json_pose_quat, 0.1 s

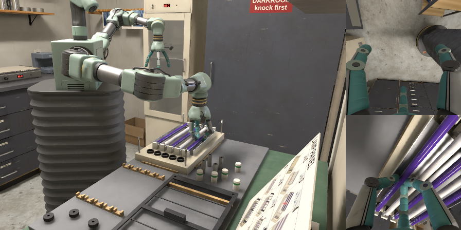R 538 -256 916, 4 -1 -100, -86 52 -4, 8, tips 0 -18 145, 2 7 145, -8 6 142. L 393 378 1141, 0 0 -100, 0 -100 0, 142, tips 0 82 147, 71 -41 147, -71 -41 147. Base. Camera 309 -1301 1359, 10 95 -30, 99 -10 2
{"right": {"position": [0.538, -0.256, 0.916], "rotation": [0.017, -0.492, 0.870, -0.014], "gripper": 0.008, "thumb": [0.000, -0.018, 0.145], "index": [0.002, 0.007, 0.145], "middle": [-0.008, 0.006, 0.142]}, "left": {"position": [0.393, 0.378, 1.141], "rotation": [0.001, 1.000, 0.000, 0.000], "gripper": 0.142, "thumb": [0.000, 0.082, 0.147], "index": [0.071, -0.041, 0.147], "middle": [-0.071, -0.041, 0.147]}, "base": [0.000, 0.000, 0.000]}

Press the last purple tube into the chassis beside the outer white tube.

{"right": {"position": [0.537, -0.257, 0.913], "rotation": [0.011, -0.493, 0.870, -0.010], "gripper": 0.025, "thumb": [0.000, 0.010, 0.128], "index": [-0.027, -0.016, 0.113], "middle": [0.018, -0.010, 0.119]}, "left": {"position": [0.394, 0.378, 1.141], "rotation": [0.000, 1.000, 0.000, -0.001]}}
